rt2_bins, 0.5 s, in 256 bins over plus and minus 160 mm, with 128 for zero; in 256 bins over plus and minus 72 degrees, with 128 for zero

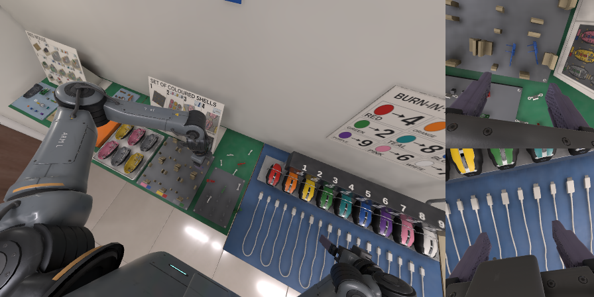R 296 -403 147, 34 1 -94, 0 -100 0, 94. L 401 215 97, 0 0 -100, 100 -1 0, 81. Base. Head 25 66. Camera 214 25 794, 37 17 -91, 42 -91 0

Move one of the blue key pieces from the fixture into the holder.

0 128 128 128 128 128 128 0 111 139 99 128 128 128 191 128 128 128 128 128
